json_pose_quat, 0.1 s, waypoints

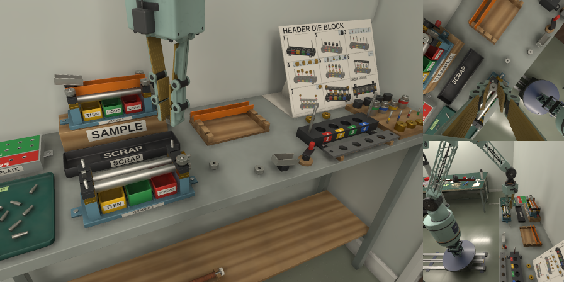R 763 63 181, 0 0 -100, -88 -47 0, 24. Base. Camera 235 219 472, 75 -36 -56, -42 -91 3
{"arm": {"position": [0.763, 0.063, 0.181], "rotation": [0.001, 0.859, -0.513, -0.001], "gripper": 0.024}, "base": [0.000, 0.000, 0.000]}

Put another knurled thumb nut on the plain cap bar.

{"arm": {"position": [0.764, 0.065, 0.175], "rotation": [0.001, 0.859, -0.511, -0.002], "gripper": 0.015}}
